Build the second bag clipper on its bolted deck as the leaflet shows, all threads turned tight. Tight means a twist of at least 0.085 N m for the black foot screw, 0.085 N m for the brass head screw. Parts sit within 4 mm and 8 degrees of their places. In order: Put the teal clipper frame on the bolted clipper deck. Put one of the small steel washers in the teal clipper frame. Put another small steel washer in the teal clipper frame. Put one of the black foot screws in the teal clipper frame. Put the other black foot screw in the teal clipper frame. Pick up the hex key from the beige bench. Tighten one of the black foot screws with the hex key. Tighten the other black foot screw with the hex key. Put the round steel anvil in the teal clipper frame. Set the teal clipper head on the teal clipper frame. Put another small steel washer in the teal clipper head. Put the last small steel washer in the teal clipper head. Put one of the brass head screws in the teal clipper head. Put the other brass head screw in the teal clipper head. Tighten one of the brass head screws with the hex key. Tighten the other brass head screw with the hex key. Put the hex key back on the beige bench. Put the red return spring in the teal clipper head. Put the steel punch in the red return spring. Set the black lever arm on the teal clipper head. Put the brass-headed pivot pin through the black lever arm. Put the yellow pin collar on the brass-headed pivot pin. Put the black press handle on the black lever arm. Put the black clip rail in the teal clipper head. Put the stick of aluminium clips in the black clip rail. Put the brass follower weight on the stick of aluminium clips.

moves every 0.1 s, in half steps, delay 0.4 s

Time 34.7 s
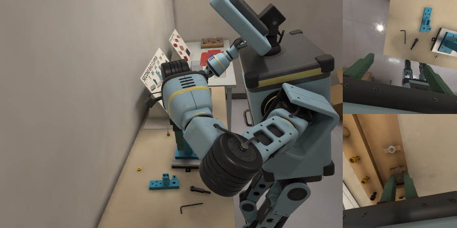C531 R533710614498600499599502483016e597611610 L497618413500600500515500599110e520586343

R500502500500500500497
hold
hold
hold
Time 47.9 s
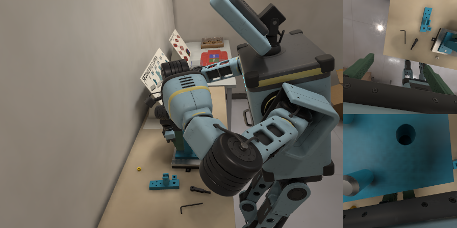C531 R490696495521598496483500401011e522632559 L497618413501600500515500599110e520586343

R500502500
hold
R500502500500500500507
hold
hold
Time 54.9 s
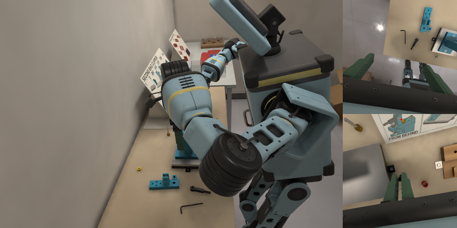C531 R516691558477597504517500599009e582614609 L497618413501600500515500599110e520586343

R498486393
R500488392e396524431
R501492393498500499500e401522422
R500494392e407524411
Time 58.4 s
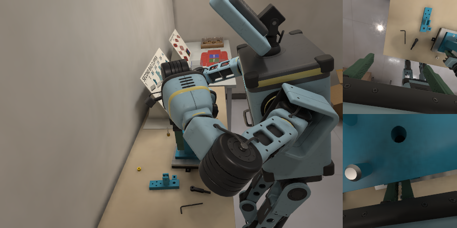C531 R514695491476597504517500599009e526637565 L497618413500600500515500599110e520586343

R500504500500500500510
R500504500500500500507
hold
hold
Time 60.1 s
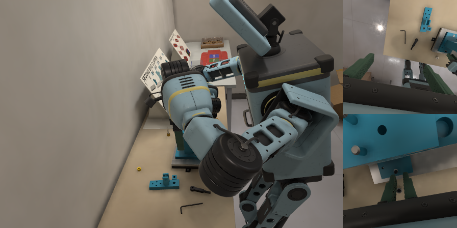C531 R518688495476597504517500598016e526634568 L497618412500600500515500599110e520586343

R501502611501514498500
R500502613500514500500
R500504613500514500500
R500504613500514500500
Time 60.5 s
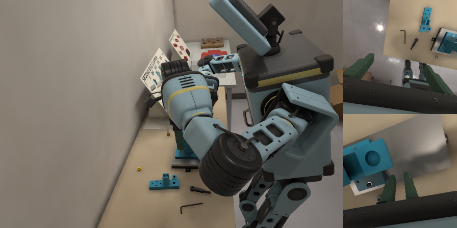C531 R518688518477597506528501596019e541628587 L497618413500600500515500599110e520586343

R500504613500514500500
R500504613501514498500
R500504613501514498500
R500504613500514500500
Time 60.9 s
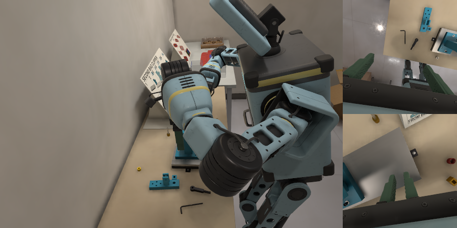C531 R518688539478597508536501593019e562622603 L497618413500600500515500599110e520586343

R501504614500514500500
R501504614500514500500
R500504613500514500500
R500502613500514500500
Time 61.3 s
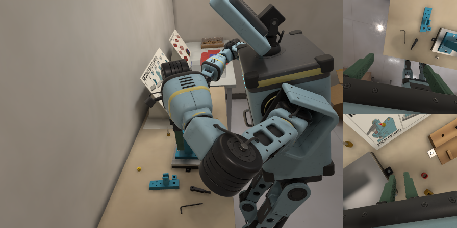C531 R518689563479597510546501589019e582615609 L497618413500600500515500599110e520586343

R499504610500514500500
R500510603502514501500
R499516587502512501500
R501528551
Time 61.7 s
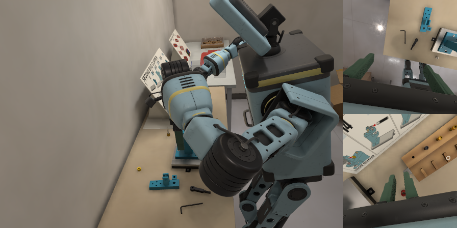C531 R518690588480597511555502583019e595611610 L497618413500600500515500599110e520586343

R501534518
R500524503
hold
hold
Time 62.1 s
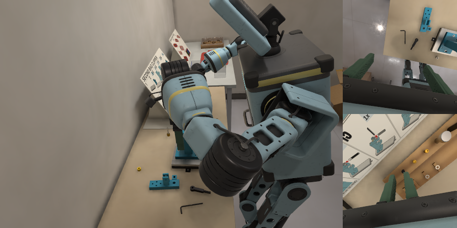C531 R517692610481597513563502578019e598610610 L497618413500600500515500599110e520586343

hold
R500516500
R498532499500500497500
R498532499
R500522500
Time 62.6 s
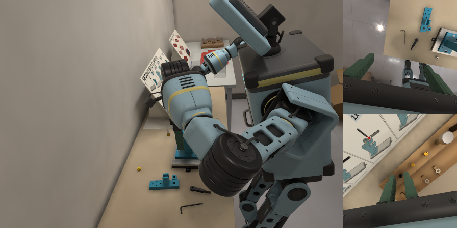C531 R517697612481597514564502577019e597611610 L497618413500600500515500599110e520586343

hold
R500504500
R498500499
R498500499500500500481
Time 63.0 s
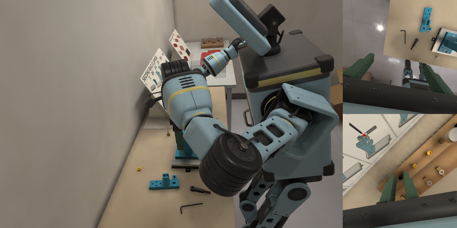C531 R517701612482597513564501577019e594612610 L497618413500600500515500599110e520586343

hold
hold
hold
hold
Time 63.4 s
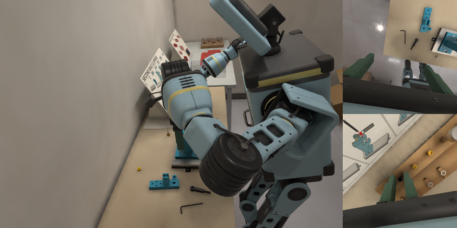C531 R517703612482597514564501577019e594613610 L497618413500600500515500599110e520586343

hold
R500484500
R501466498
R499452494500502500500
R496452482498508499500
R488462450493532500500
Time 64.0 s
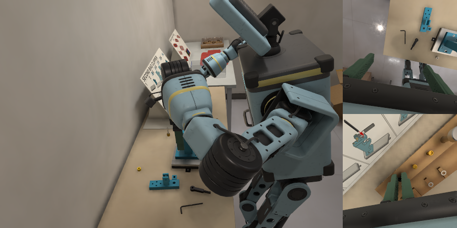C531 R517703612482597514564501577009e594613610 L497618413500600500515500599110e520586343

R479478419488554499500e464504501
R473486399487566498500e441508498
R468488393487570498500
R472494391488570496500
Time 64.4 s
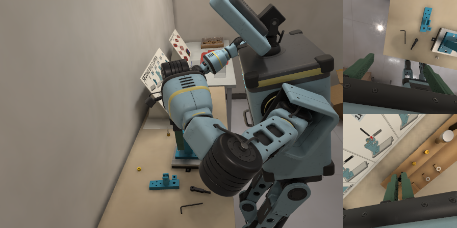C531 R517695611482597514565501576009e596611610 L497618413500600500515500599110e520586343

R472494391490570497500
R472490391491570496500
R472490391491570496500
R471492390494572495500
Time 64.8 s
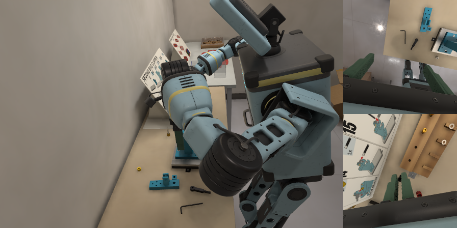C531 R512690590489599511592506539009e586612610 L497618413500600500515500599110e520586343

R471492390496572495500e409516461
R472492391498570493500e410514454
R471490393498570493500e413516449
R472492391499570492500
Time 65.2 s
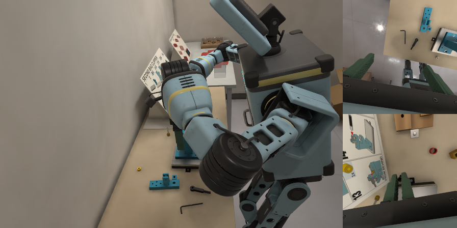C531 R506688567498600507599503488009e569617606 L497618413500600500515500599110e520586343

R472492391500570493500
R471492393503570492500
R472496391504572491500
R472498391504572491500
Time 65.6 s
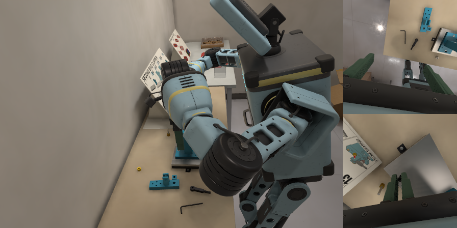C531 R500686543506600504580498439009e549621596 L497618413500600500515500599110e520586343

R473498394506568489500
R475502398508566489500
R480508407507560490500e458508420
R495522441504538495500
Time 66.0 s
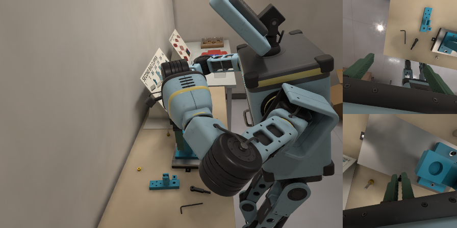C531 R495685523513599501544495410009e533625580 L497618413500600500515500599110e520586343

R507528478501514498500
R510522497
R503508500
hold
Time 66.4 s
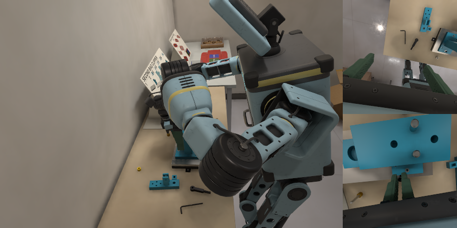C531 R489686498521598497490499401009e521628562 L497618413500600500515500599110e520586343

hold
R502508501
R502516501501500498500
R502518501
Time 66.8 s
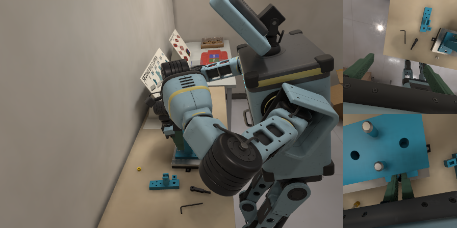C531 R490690495522597496484500401009e521631560 L497618413500600500515500599110e520586343

R500512500
R500506500
hold
hold
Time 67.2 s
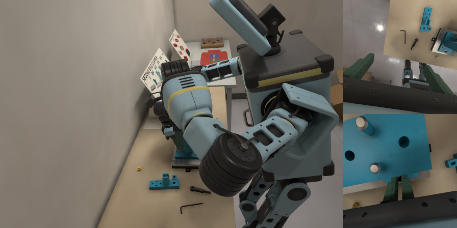C531 R490691495522597496484500401009e521631559 L497618413500600500515500599110e520586343

R501510498
R501518498
R500520500
R499514502
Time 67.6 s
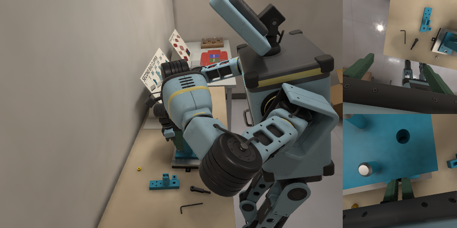C531 R490693495523597497484500401009e521632559 L497618413500600500515500599110e520586343

R500508500
hold
hold
R500504500500500500510
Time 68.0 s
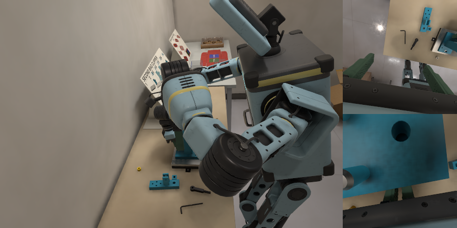C531 R490696495523597496484500401009e522633559 L497618413501600500515500599110e520586343

R500504500500500500507
R500502500
hold
hold
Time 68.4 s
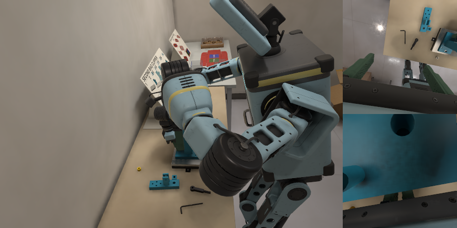C531 R490697495523597497484500401009e522634558 L497618413500600500515500599110e520586343

hold
R494486501
R488472503
R483460502
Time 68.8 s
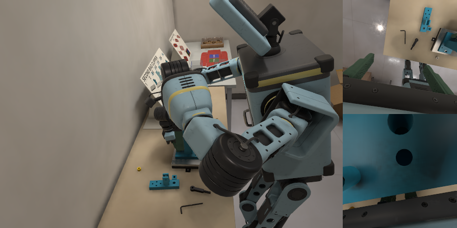C531 R490697495523597497484500401016e522634558 L497618413501600500515500599110e520586343

R484450501
R493436500
R503422500
R513410500
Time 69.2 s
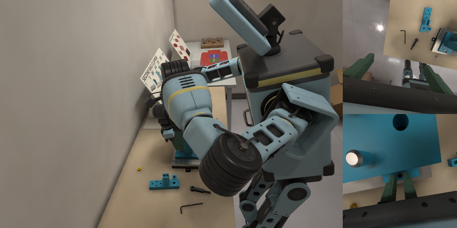C531 R489694495523597497484500401016e521632559 L497618413500600500515500599110e520586343

R520402497
R526402495
R535408494e497442510
R558432489e502444517
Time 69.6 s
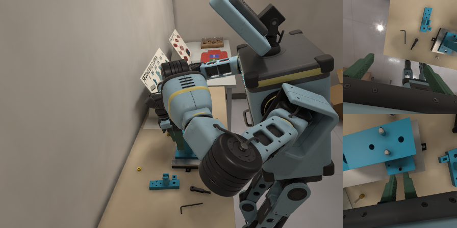C531 R487681495522597497484500401016e520626559 L497618413501600500515500599110e520586343

R582462487e507466520
R594500486
R588524487
R570548488
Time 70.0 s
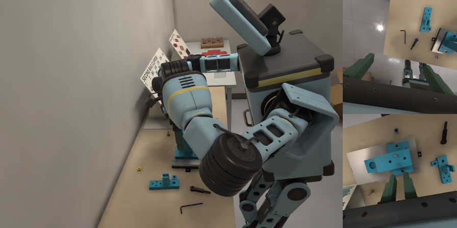C531 R493660494522597497484500401016e519615562 L497618413501600500515500599110e520586343

R543560493
R521556496
R508542499
R503522500
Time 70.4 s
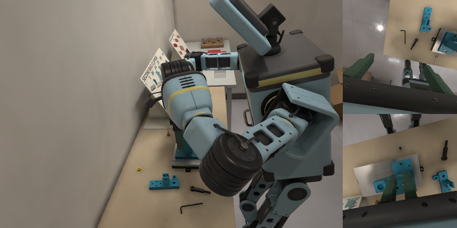C531 R514659491522597497484501401016e521613566 L497618413501600500515500599110e520586343

hold
hold
hold
B498503500
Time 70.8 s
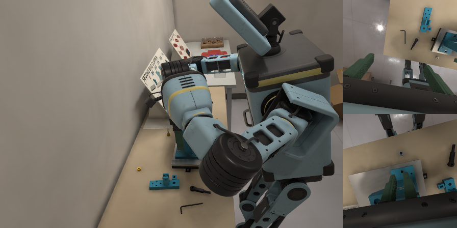C531 R518670491523597497484501401016e522619567 L497618413500600500515500599110e520586343

B495509500
B492517500
B490523500
B487528500
B485531500
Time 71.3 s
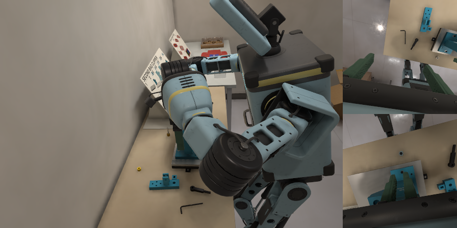C531 R518670490523597497484501401016e522620567 L497618412501600500515500599110e520586342

B484533500
R500500500 B484534501
B484534501
B485532500
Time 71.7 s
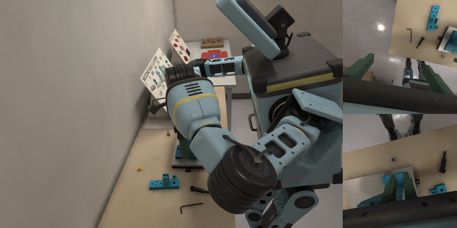C531 R521670481523597497484501401016e525620557 L500618403501600500515500599110e523586333

B487528500
B489523500
B492517500
B495511500
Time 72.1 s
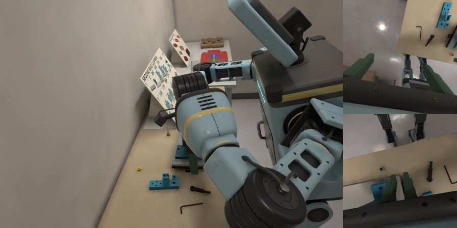C531 R526670463523597497484501401016e530620541 L506618385500600500515500599110e528586317

hold
hold
hold
hold
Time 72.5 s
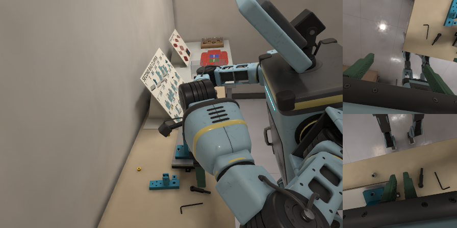C531 R529670453523597497484501401016e533620530 L509618375500600500515500599110e531586306

hold
hold
R488514486500496503504
R476530469500494507500
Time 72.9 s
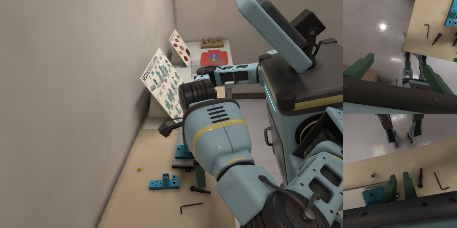C531 R529670453523597497484501401016e533620529 L509618375501600500515500599110e532586305

R462544451499490512500
R451556435499486514500
R446562429499484514500
R445562430499484517500
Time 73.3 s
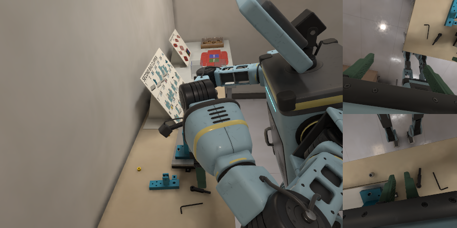C531 R528671452522597497485501401020e533620528 L509618375500600500515500599110e532586305

R445562430499486517500
R446564432501486516500
R453562439501486516500
R464558452500488513500
